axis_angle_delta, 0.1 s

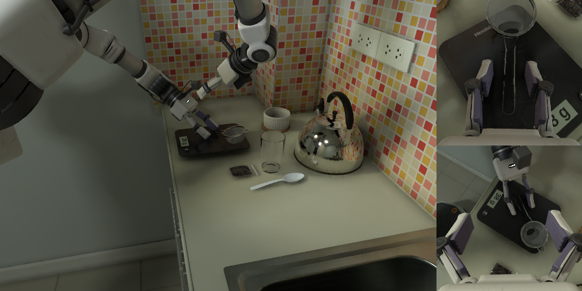R 639 -175 200, 15 70 -70, 98 -20 0, 96. L 684 -120 39, 11 -79 -60, -99 -13 0, 45. Camera -71 -660 537, 71 48 -51, 55 -84 -2

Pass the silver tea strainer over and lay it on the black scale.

right position: 0.0 0.0 0.0
left position: 0.0 0.0 0.0; rotation: 0.42 -0.89 0.20 0.1
